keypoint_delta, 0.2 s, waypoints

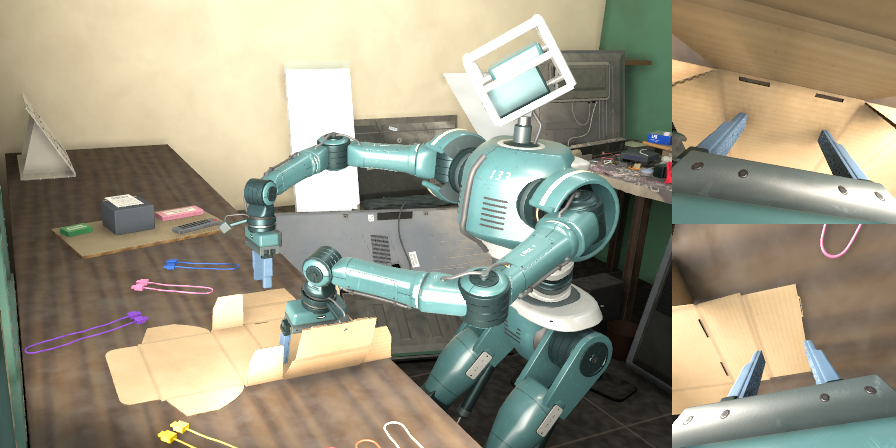R -151 666 1584, 3 100 -8, -42 8 91, 55. L -28 699 1297, -10 97 22, -92 0 -40, 100. Base. Camera 1516, 1 31 95, 100 -3 0

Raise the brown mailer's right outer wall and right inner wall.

R489540506501501502501499503 L500520500503500501495501496 B500500500
